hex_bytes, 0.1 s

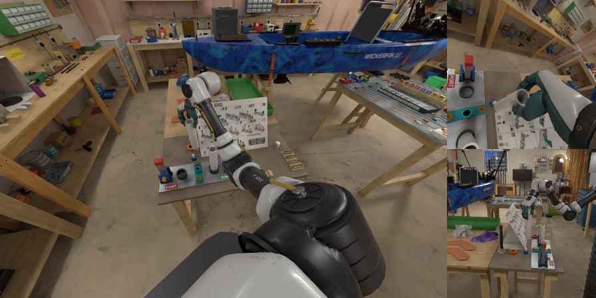R -152 421 549, 2 100 1, -90 1 43, 32, tips 16 22 124, 24 70 126, 6 69 125, -10 43 56, -22 42 51. Base. Head -41 47. Camera 1546, 0 73 68, 100 0 0

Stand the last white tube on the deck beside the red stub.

800800800800800800D28800800800800800800800800800800800800800800800857864812800800
